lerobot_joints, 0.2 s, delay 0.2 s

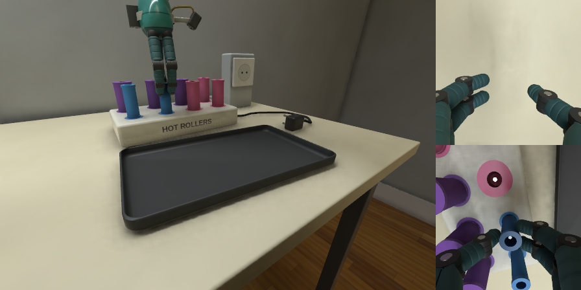R joints 108 58 -67 87 93 -96 -117, 568 -176 901, -1 -1 -100, -98 18 1, 16, tips 0 -17 146, 12 16 146, -12 17 147. L joints 91 81 -43 115 -79 103 57, 454 269 950, 0 -2 -100, 100 0 0, 46, tips 0 32 146, 12 -31 147, -12 -31 147. Torso joints 387. Base. Head -33 24. Camera 173 -50 945, 77 -50 -41, -55 -84 0
{"right_j1.pos": 107.6, "right_j2.pos": 58.4, "right_j3.pos": -67.4, "right_j4.pos": 86.8, "right_j5.pos": 93.2, "right_j6.pos": -95.8, "right_j7.pos": -116.9, "right_grip.pos": 13, "right_thumb_x.pos": 0.0, "right_thumb_y.pos": -16.9, "right_thumb_z.pos": 145.7, "right_index_x.pos": 11.5, "right_index_y.pos": 16.4, "right_index_z.pos": 146.0, "right_middle_x.pos": -11.5, "right_middle_y.pos": 16.9, "right_middle_z.pos": 146.9, "left_j1.pos": 91.0, "left_j2.pos": 81.4, "left_j3.pos": -43.4, "left_j4.pos": 114.5, "left_j5.pos": -79.4, "left_j6.pos": 102.9, "left_j7.pos": 56.8, "left_grip.pos": 36, "left_thumb_x.pos": 0.0, "left_thumb_y.pos": 32.1, "left_thumb_z.pos": 145.7, "left_index_x.pos": 11.5, "left_index_y.pos": -30.6, "left_index_z.pos": 146.7, "left_middle_x.pos": -11.5, "left_middle_y.pos": -31.0, "left_middle_z.pos": 146.7, "t1.pos": 387.0, "forward.pos": 0.0, "left.pos": 0.0, "turn_left.pos": 0.0, "pan.pos": -33.0, "tilt.pos": 23.9}

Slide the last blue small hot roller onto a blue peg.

{"right_j1.pos": 107.5, "right_j2.pos": 58.4, "right_j3.pos": -67.4, "right_j4.pos": 86.8, "right_j5.pos": 93.2, "right_j6.pos": -95.7, "right_j7.pos": -116.9, "right_grip.pos": 22, "right_thumb_x.pos": 0.0, "right_thumb_y.pos": -23.8, "right_thumb_z.pos": 145.5, "right_index_x.pos": 11.5, "right_index_y.pos": 23.2, "right_index_z.pos": 146.1, "right_middle_x.pos": -11.5, "right_middle_y.pos": 23.5, "right_middle_z.pos": 146.7, "left_j1.pos": 91.0, "left_j2.pos": 81.4, "left_j3.pos": -43.4, "left_j4.pos": 114.5, "left_j5.pos": -79.3, "left_j6.pos": 102.9, "left_j7.pos": 56.9, "left_grip.pos": 36, "left_thumb_x.pos": 0.0, "left_thumb_y.pos": 32.0, "left_thumb_z.pos": 145.8, "left_index_x.pos": 11.5, "left_index_y.pos": -30.9, "left_index_z.pos": 146.8, "left_middle_x.pos": -11.5, "left_middle_y.pos": -31.4, "left_middle_z.pos": 146.8, "t1.pos": 386.9, "forward.pos": -0.1, "left.pos": 0.0, "turn_left.pos": 0.0, "pan.pos": -33.0, "tilt.pos": 23.9}
